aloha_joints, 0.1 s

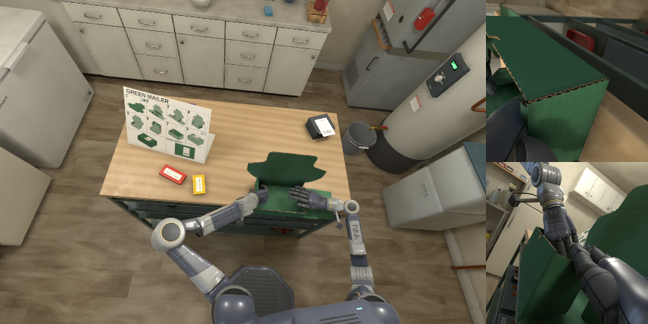R joints 48 41 -55 77 106 -77 -65, 495 -96 891, 0 64 -77, 26 74 62, 28, tips 50 106 74, 27 143 97, 4 154 102, -17 145 97, -40 123 85. L joints 45 102 -109 104 72 -28 -40, 545 121 909, 71 18 -68, 3 96 29, 19, tips 15 -30 125, 21 -65 125, 4 -64 125, -12 -64 122, -27 -67 109. Torso joints 515. Base. Camera 158 255 1972, 45 -6 -89, 5 -99 9
[0.790, 1.781, -1.909, 1.818, 1.259, -0.489, -0.690, 0.20, 0.015, -0.030, 0.125, 0.021, -0.065, 0.125, 0.004, -0.064, 0.125, -0.012, -0.064, 0.122, -0.027, -0.067, 0.109, 0.835, 0.711, -0.961, 1.351, 1.848, -1.350, -1.127, 0.29, 0.050, 0.106, 0.074, 0.027, 0.143, 0.097, 0.004, 0.154, 0.102, -0.017, 0.145, 0.097, -0.040, 0.123, 0.085, 0.515, 0.000, 0.000, 0.000]

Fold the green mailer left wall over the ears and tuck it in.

[0.802, 1.765, -1.926, 1.812, 1.215, -0.485, -0.685, 0.04, 0.015, -0.030, 0.125, 0.021, -0.052, 0.121, 0.003, -0.064, 0.125, -0.012, -0.064, 0.122, -0.027, -0.067, 0.109, 0.823, 0.711, -0.968, 1.321, 1.842, -1.352, -1.108, 0.31, 0.051, 0.104, 0.075, 0.027, 0.144, 0.097, 0.004, 0.154, 0.102, -0.017, 0.145, 0.097, -0.042, 0.114, 0.093, 0.514, 0.000, 0.000, 0.000]
